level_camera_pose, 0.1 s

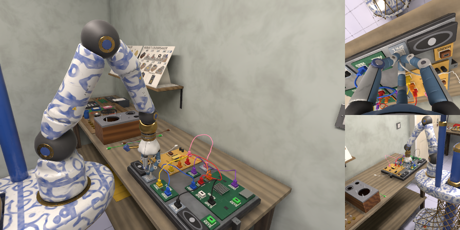R -87 499 721, 0 100 3, 27 -3 96, 3, tips 0 -15 150, 6 0 145, -7 2 146. Base. Camera 588, 1 33 95, 100 -2 0
R478625430500600503527497596003t500500500i500500500m500500500 B500500500

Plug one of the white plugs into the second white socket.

R479625431500600503526497596000t500519490i499495499m502496498
